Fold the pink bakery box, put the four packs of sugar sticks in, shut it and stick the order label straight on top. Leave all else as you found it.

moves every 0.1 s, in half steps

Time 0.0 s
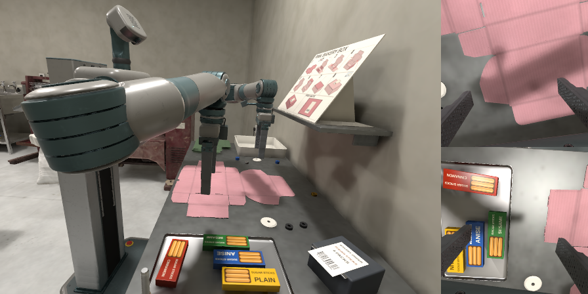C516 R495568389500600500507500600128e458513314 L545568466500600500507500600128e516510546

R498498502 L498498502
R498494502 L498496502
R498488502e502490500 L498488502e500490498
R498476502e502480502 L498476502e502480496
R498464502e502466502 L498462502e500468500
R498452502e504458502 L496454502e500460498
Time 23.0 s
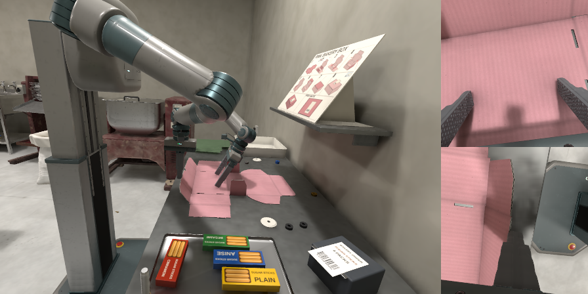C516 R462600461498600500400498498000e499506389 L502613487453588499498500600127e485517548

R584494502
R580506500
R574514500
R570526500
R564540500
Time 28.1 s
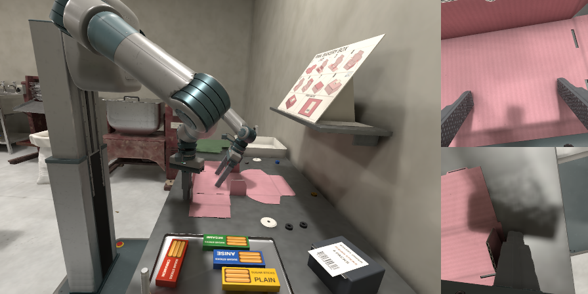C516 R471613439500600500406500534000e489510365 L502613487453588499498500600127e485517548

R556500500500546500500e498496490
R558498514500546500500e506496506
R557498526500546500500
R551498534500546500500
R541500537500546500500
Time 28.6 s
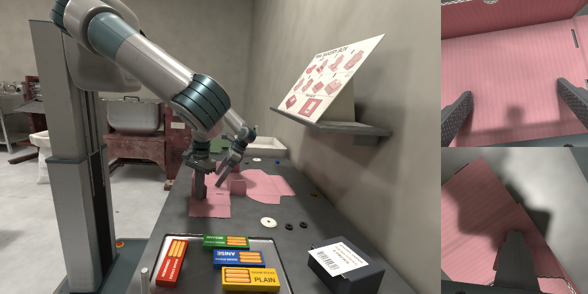C516 R484613442500600500425500566000e489510366 L502613487453588499498500600127e485517548

R531500543500546500500
R526498553500544498500
R514498562500544498500
R502500564500546500500
R490500560500546500500e499532550
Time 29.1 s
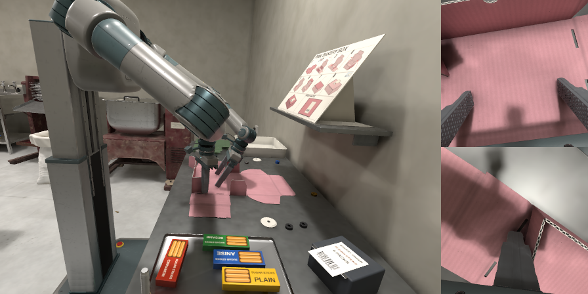C516 R489613456500600500456500590000e489516375 L502613487453588499498500600127e485517548

R484500552500546500500e495530544
R473500547500546500500e491532538
R465498543500544500500
R461500535500540498500
R465498525500534498500
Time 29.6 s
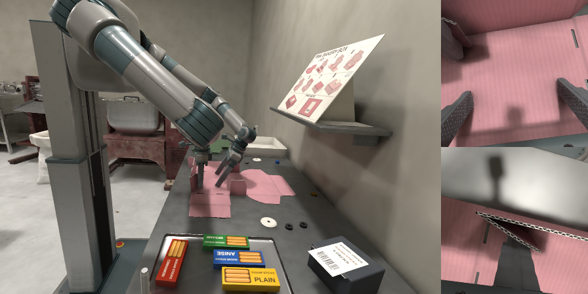C516 R482613465500600500489500599000e487524383 L502613487453588499498500600127e485517548

R476500513500522500500
R492500502 L490516506
R520500487 L489500518
R543500467 L489478536500500500500
R548498447 L490464560
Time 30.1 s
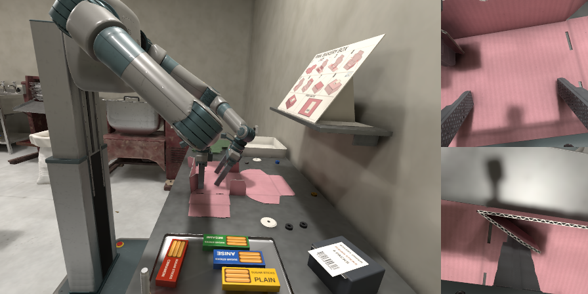C516 R485613463500600500496500600000e486525382 L501611491453588499498500600127e485517551

R538498431 L496452574
R522496417e492470426 L493462588
R513496404e486466418 L495476592
R515496394e481464409 L511484588
R523496391e475464409 L534488579500498500500
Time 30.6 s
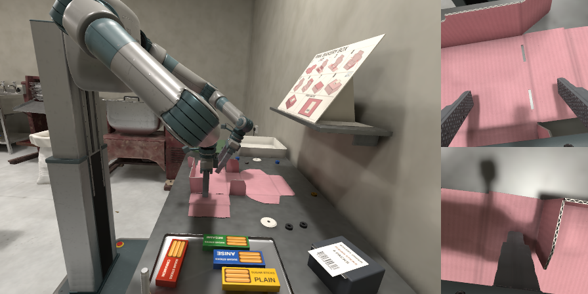C516 R491612442500600500496500600000e483519364 L501605510453588499497500600127e482511569

R529496387e473460411 L560492554
R531496389e472458417 L579494528
R529498401e474462429 L590496509
R524504417e478472447 L590498503
R514516448 L576498502
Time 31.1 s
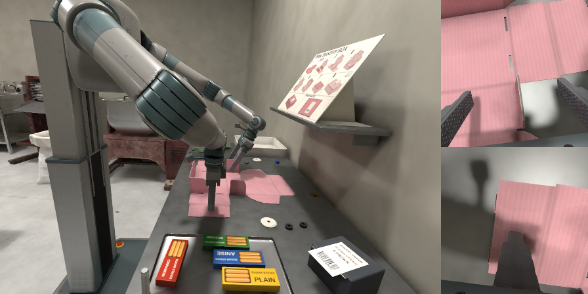C516 R498612420500600500496500600000e477510346 L520604516453588498496500600127e486509562

R505522476 L558498502
R498518496 L534500503
hold
hold
hold
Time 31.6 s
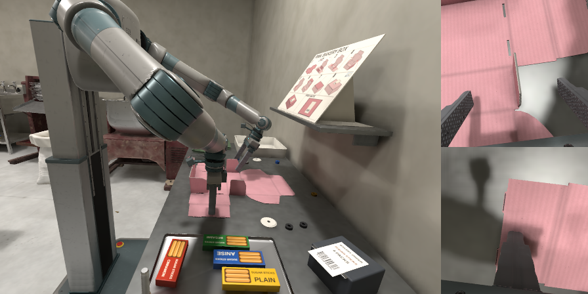C516 R498614418500600500496500600000e476510345 L526604516453588498497500600127e489508553

L498498500
hold
L498498500500500500460
L498498502500500500460
L498498500500500500460
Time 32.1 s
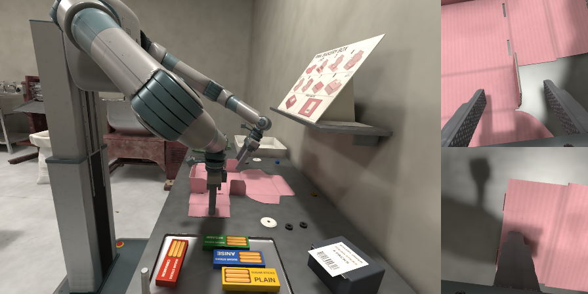C516 R498614418500600500496500600000e476510345 L526604516453588498497500600074e489508553

L498498500500500500460
L498498500500500500460
L498498502500500500460
L498500502500500500473
hold
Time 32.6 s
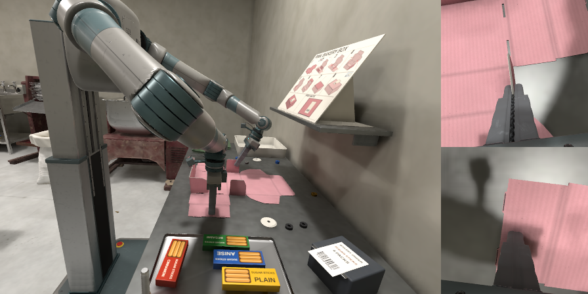C516 R498614418500600500496500600000e476510345 L526604516453588499497500600002e489508553

L494498500500500494500
L490494502501500482500
L484490502501500470500e479478587
L478486501501500460500
L474486501501500456500
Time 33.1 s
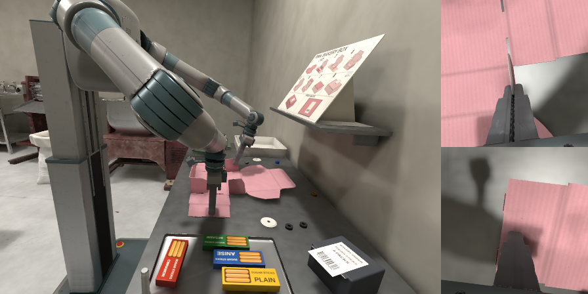C516 R498614418500600500496500600000e476510345 L524602516472596500497499600002e486505567

L472486501499500454500
L472488501499502454500
L472488501499502454500
L470490499501502454500
L470494499501502454500
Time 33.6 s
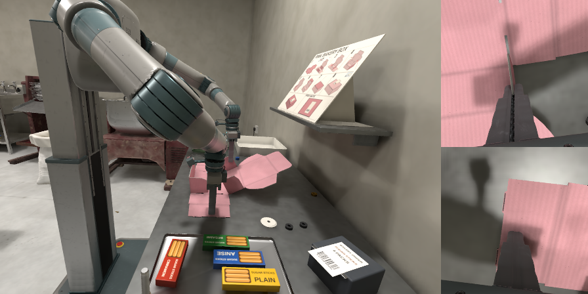C516 R498614418500600500496500600000e476510345 L519598516508600501496499600002e477502585

L470496499499502454500
L470498499499502454500
L470502499501502456500e457536525
L470504499501502456500e457542517
L470506499501502456500e456548511
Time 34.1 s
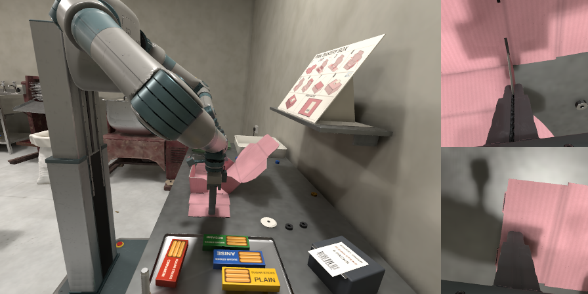C516 R498614418500600500496500600000e476510345 L513597516541591502496500600002e467509593

L470510499501500456500
L472512499501500458500
L472514499501500458500
L474516499501500458500e452558493
L474518499501500458500
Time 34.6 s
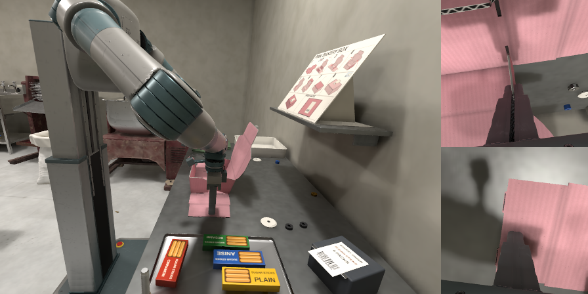C516 R498614418500600500496500600000e476510345 L507598516572569503496500600002e454523593

R496498496 L476520499501500460500
R494482488 L478520499501500464500
R495476468 L482520499503500474500
R500482440 L488522500500500486500
R500494434 L492522500500500496500
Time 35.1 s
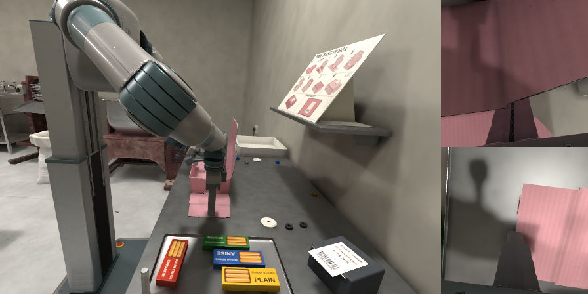C516 R498611411500600500496500600000e473507340 L503601515589545503496500600002e445534590

R501500456 Le506500496
hold
L500514502
hold
hold
